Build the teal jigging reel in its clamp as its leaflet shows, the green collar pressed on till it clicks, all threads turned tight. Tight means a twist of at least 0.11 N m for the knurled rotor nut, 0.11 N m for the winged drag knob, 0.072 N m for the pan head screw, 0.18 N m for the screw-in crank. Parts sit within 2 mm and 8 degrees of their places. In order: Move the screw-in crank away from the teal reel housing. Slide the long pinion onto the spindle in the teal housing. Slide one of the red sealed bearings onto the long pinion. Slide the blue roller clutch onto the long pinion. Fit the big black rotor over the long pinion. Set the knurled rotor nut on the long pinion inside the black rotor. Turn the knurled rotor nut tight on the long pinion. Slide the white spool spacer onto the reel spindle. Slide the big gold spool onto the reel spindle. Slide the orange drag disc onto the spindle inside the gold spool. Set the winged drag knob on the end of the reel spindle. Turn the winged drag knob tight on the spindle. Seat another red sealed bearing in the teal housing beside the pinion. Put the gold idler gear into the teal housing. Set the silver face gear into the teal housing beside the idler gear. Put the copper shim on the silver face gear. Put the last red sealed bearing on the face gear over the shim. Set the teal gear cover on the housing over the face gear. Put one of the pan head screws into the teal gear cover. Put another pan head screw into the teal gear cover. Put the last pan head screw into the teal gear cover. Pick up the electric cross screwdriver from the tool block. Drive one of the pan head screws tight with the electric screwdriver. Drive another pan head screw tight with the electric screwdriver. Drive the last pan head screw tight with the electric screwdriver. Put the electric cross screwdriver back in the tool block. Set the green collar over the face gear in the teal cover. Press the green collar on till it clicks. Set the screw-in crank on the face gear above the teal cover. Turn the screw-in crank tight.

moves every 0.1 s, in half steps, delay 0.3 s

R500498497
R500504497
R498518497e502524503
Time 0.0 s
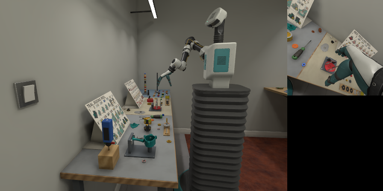C512 R543559631500600500402500520096t515488623i521606624m504606625r487607622l472604602e613463673

R498536497e502542503
R498546497e504556505
R496540498e506552505
R498524497500500500500e506534505
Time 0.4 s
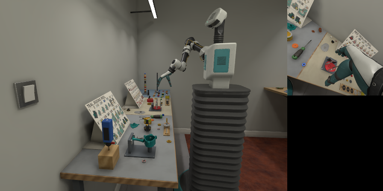C512 R543563631500600500402500520096t515488623i521606624m504606625r487607622l472604602e612466673

Re505518504
hold
R500496497
hold
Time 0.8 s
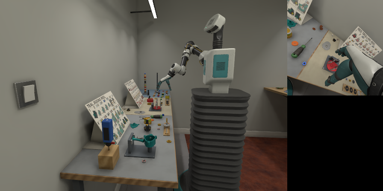C512 R542569631501600500402501520096t515488623i521606624m504606625r487607622l472604602e612473673

hold
hold
B500505504
B500514511
B501524520
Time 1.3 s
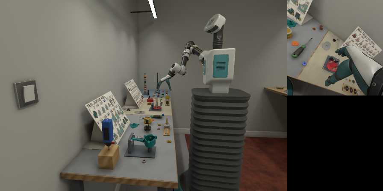C512 R542569631500600500402501520096t515488623i521606624m504606625r487607622l472604602e612473673

B501533528
B501542535
B501550541
B500556546
